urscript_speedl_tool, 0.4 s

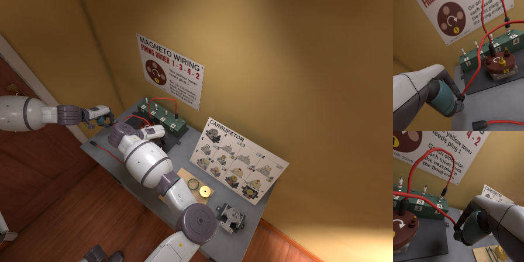R -129 817 483, 17 98 13, 87 -21 44, 1, tips 20 46 153, 23 79 155, 9 56 78. L -437 848 602, 6 100 7, -37 9 -93, 3, tips 21 -42 153, 24 -74 156, 9 -55 79. Base. Camera 953, 6 83 56, 100 -8 0

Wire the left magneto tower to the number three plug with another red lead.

speedl(in_tool([0.076, -0.011, -0.049, 0.01, 0.55, 0.46]), a=5) # right
rq_move(255) # right
set_thumb([0.000, 0.011, -0.003]) # right
set_index([0.002, -0.008, -0.002]) # right
set_middle([0.000, 0.000, 0.000]) # right
speedl(in_tool([0.032, -0.022, -0.003, -0.03, 0.60, -0.21]), a=5) # left
rq_move(255) # left
set_thumb([-0.001, -0.003, -0.002]) # left
set_index([-0.001, 0.000, 0.000]) # left
set_middle([0.000, 0.000, 0.000]) # left
set_base([0.000, 0.000, 0.000])
